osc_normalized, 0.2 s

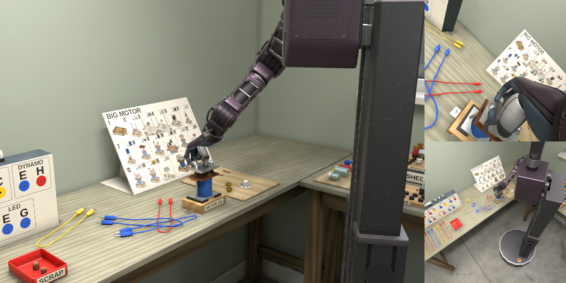R 382 -251 134, 0 -1 -100, 87 -50 0, 11, tips 15 22 90, 15 55 92, 5 37 55, -9 35 49, -18 35 44. Base. Camera 84 1118 599, 17 -95 -26, -98 -18 0

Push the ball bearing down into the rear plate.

[0.000, -0.001, 0.068, 0.000, 0.000, 0.000, 0.72, 0.000, 0.000, 0.000, 0.000, 0.000, 0.000, 0.000, -0.002, 0.021, 0.000, -0.001, 0.010, 0.002, -0.005, 0.010, 0.000, 0.000, 0.000]
